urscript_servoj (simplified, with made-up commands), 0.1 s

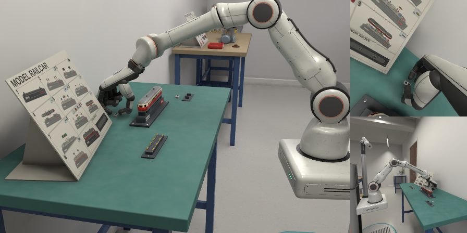R joints 15 34 81 2 34 -25, 795 -149 3, 0 -1 -100, 99 -10 0, 10, tips 25 44 154, 25 89 156, 9 62 105, -14 57 94, -30 55 84. Torso joints 397. Base. Camera 486 1193 485, 6 -94 -34, -100 -6 0
servoj([0.2535, 0.5877, 1.4115, 0.0287, 0.5864, -0.4293])
rq_move(236)
set_thumb([0.025, 0.044, 0.154])
set_index([0.025, 0.089, 0.156])
set_middle([0.009, 0.062, 0.105])
set_ring([-0.014, 0.057, 0.094])
set_little([-0.030, 0.055, 0.084])
set_torso([0.397])
set_base([0.000, 0.000, 0.0000])

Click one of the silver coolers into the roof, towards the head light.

servoj([0.2537, 0.5875, 1.4131, 0.0302, 0.5845, -0.4295])
rq_move(238)
set_thumb([0.025, 0.047, 0.154])
set_index([0.025, 0.087, 0.156])
set_little([-0.030, 0.056, 0.084])
